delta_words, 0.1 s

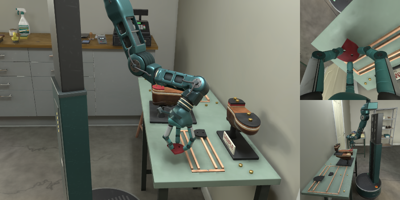R 130 577 942, -1 100 0, 89 0 46, 44, tips 0 -29 152, 27 16 153, -27 15 152. Base. Camera 657, 1 39 92, 100 -3 0

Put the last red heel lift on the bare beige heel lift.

R right 2 up 10 away 8 ccw 9 close 15t500509497i486492495m513492495 B500500500
